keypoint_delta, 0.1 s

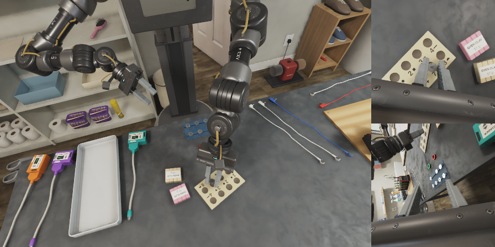R -182 498 515, 71 49 -50, -56 83 0, 50. L 26 601 222, -18 88 -43, -93 0 38, 18. Camera 1479, -8 79 60, 100 10 0

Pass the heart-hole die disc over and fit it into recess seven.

R500500500500500500500500500 L501503500504500498496500501
